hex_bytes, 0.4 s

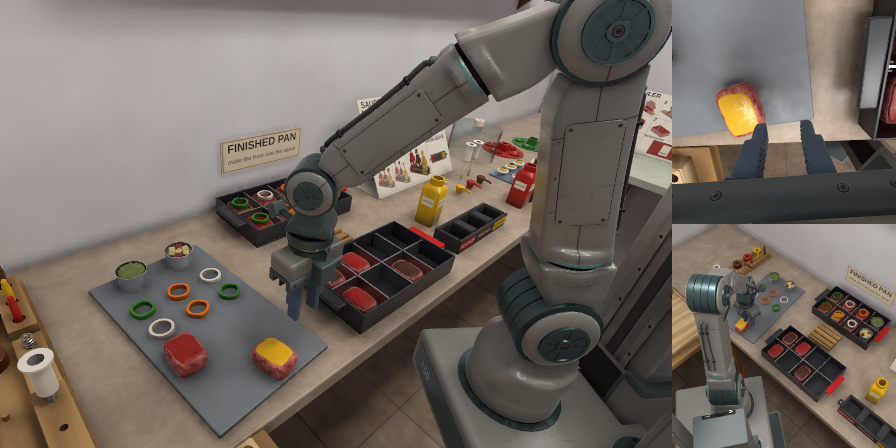R 1 470 491, 0 100 0, 69 0 72, 31. Base. Camera 578, 6 53 85, 99 -12 0

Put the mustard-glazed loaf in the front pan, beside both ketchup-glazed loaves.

8025AE8FE7FA7FC622670800800800
